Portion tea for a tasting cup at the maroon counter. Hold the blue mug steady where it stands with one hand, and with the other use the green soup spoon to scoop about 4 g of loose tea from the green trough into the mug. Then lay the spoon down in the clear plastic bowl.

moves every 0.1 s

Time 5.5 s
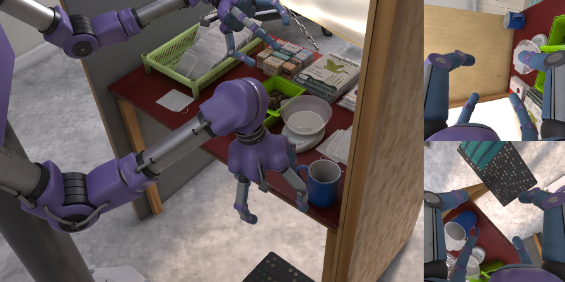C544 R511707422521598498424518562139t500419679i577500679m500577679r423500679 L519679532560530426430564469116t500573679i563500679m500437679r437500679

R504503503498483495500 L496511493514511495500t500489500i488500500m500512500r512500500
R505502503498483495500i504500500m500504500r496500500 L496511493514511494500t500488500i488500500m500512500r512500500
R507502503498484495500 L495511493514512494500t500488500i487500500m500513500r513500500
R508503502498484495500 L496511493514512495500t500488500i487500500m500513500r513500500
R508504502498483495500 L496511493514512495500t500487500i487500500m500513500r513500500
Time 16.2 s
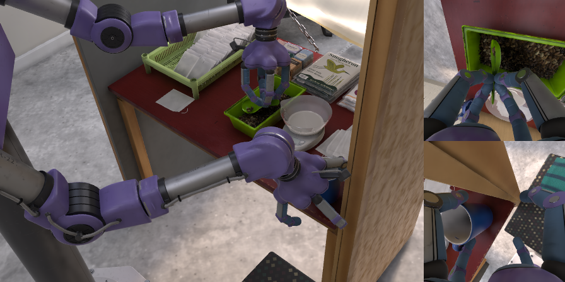C544 R540729433546586522423551462139t500420678i578500679m500578679r422500679 L514717515494596471487528595005t500512675i513499675m502488675r489501674

R502501504
R502501503500500498500
R501501502t500502500
Rt500503500
hold
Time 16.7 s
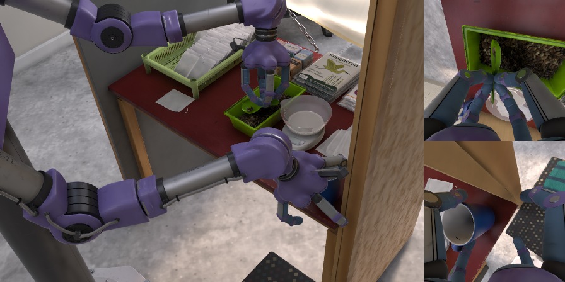C544 R541729434548585522424553462140t500419678i579500679m500579679r421500678 L514717515494596471487528595005t500512675i513499675m502488675r489501674

Ri495500500m500495500r506500500 Lt499496497r516493489
Lt499496497m496515490
Ri495500500m500495500 Lt499496498
Ri495500500m500495500r504500500
Rt500504500r504500500
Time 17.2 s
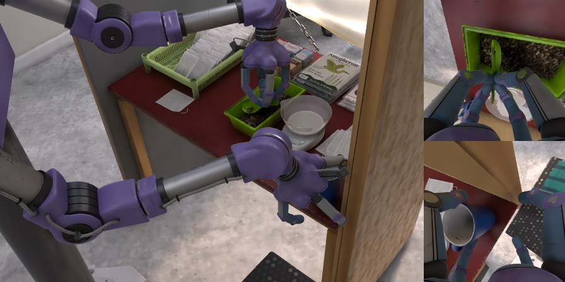C544 R541729434548585522424553462134t500420678i574500679m500574679r427500678 L514717515494596471487528595005t500513675i513499675m502488675r489501674

Rt500507501i492500500m500492500r508500500
Rt500509500i491500499m500491499r510500499
Lt499496498
Rt500510499i491500499m500491499r513498499 Lt499496498
Rt500510500 Lt499496498r517493488
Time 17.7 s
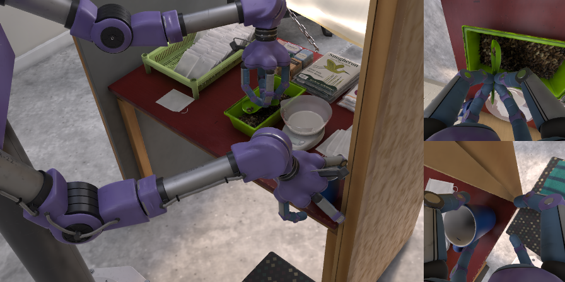C544 R541729434548585522424553462119t500425678i563500678m500563678r432502678 L514717515494596471487528595005t500513675i513499675m502488675r489501674

Rt500507500i498500500m500498500r508496500 Lt499497498m497516490
Rt500505500i503500501m500503501r505495500 Lt499497498r517492488
Rt500504500i505500501m500505501r504495500 Lt499497498
Rt500503500i505500501m500505501r503495500 Lt499497498
Rt500503500i504500500m500504500r502496500 L501500501500499499500t499497498
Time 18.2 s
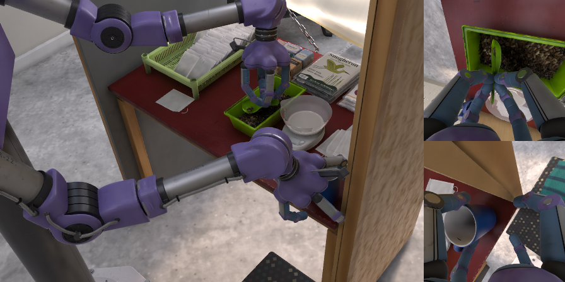C544 R541729434548585522424553462119t500425679i564500679m500564679r432503679 L514717515494596471487528595006t500513675i513499675m503488675r489501674

Rt500503500i504500500m500504500 L502499503500497498500t499497498
Rr502497500 L505498507499494497500t499497499
Rt500503500 L510498512499490494500t499497499
Rt500504500i499500500m500499500r505497500 L513497515499487492500t499497499m496516489
Rt500506500i495500500m500495500r509497499 L514496517499485491500t499496498i485501490m496518488r519492487
